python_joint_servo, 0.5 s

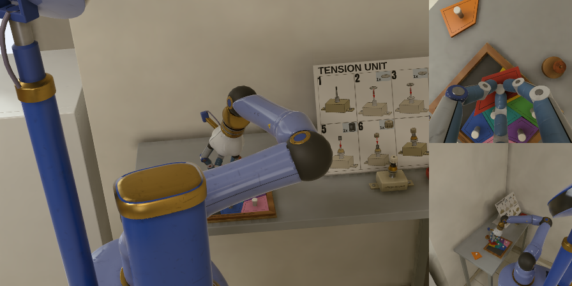R joints 113 72 92 123 116 -60 -81, 382 -238 72, 36 20 -91, 0 -98 -22, 10, tips 0 -14 146, 12 6 147, -9 6 146. Torso joints 469. Camera -951 113 994, 82 -22 -52, -29 -95 -7
arm.servo_j([1.970, 1.255, 1.613, 2.153, 2.020, -1.039, -1.414])
arm.gripper.move(0.010)
arm.move_thumb(0.000, -0.014, 0.146)
arm.move_index(0.012, 0.006, 0.147)
arm.move_middle(-0.009, 0.006, 0.146)
torso.move(0.469)

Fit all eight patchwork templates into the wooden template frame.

arm.servo_j([1.889, 1.355, 1.638, 2.094, 2.077, -1.203, -1.778])
arm.gripper.move(0.000)
arm.move_thumb(0.000, -0.009, 0.144)
arm.move_index(0.006, 0.002, 0.144)
arm.move_middle(-0.003, 0.001, 0.142)
